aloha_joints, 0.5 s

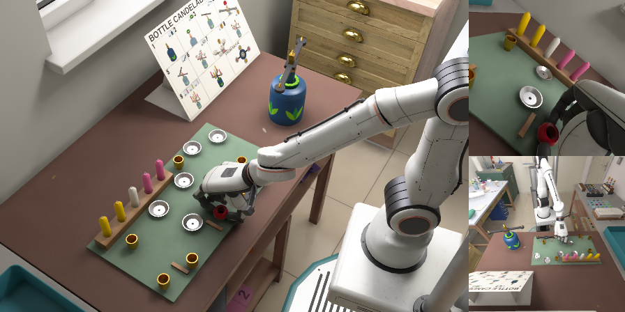R joints -15 -6 139 -51 19 57, 510 97 787, 0 1 -100, 100 -9 -1, 17, tips 24 40 154, 24 93 156, 9 62 91, -14 58 81, -31 59 73. Torso joints 356. Camera 188 834 1934, 24 -62 -75, -93 -37 1
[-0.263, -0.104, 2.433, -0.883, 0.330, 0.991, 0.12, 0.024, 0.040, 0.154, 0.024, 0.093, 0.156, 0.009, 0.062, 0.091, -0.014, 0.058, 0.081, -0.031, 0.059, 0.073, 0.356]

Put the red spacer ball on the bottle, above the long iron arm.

[-0.260, -0.119, 2.427, -0.837, 0.345, 0.933, 0.02, 0.025, 0.048, 0.152, 0.026, 0.086, 0.153, 0.009, 0.064, 0.089, -0.014, 0.062, 0.079, -0.031, 0.060, 0.072, 0.356]
